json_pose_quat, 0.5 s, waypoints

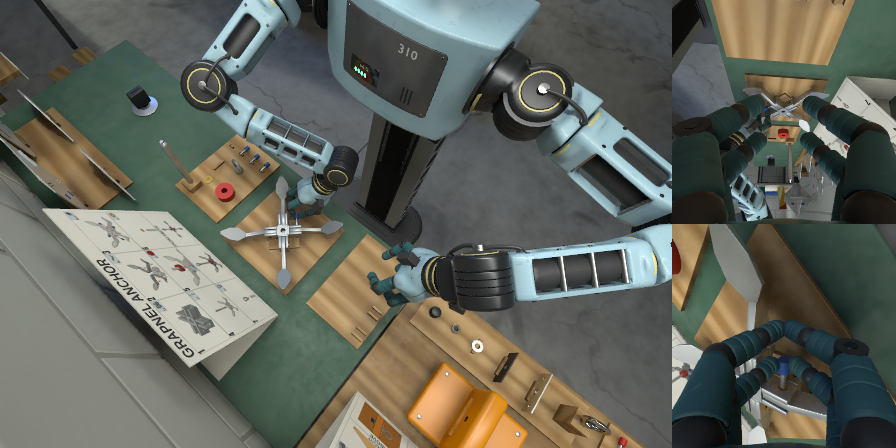R 313 -76 29, 35 -36 -87, -63 60 -50, 0, tips 19 -5 130, 19 6 130, -19 11 131, -19 -12 131. L 369 218 238, 3 -46 -89, 100 7 0, 30, tips 18 23 131, 19 -23 131, -19 -24 131, -19 23 131. Base. Camera 561 230 843, -31 -22 -92, -63 77 3
{"right": {"position": [0.313, -0.076, 0.029], "rotation": [0.093, -0.380, 0.888, -0.240], "gripper": 0.000, "thumb": [0.019, -0.005, 0.130], "index": [0.019, 0.006, 0.130], "middle": [-0.019, 0.011, 0.131], "ring": [-0.019, -0.012, 0.131]}, "left": {"position": [0.369, 0.218, 0.238], "rotation": [0.175, 0.664, 0.709, -0.163], "gripper": 0.030, "thumb": [0.018, 0.023, 0.131], "index": [0.019, -0.023, 0.131], "middle": [-0.019, -0.024, 0.131], "ring": [-0.019, 0.023, 0.131]}, "base": [0.000, 0.000, 0.000]}

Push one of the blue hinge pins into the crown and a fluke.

{"right": {"position": [0.318, -0.071, 0.029], "thumb": [0.019, 0.000, 0.127], "index": [0.019, -0.005, 0.125], "middle": [-0.019, -0.002, 0.125], "ring": [-0.019, 0.001, 0.125]}}
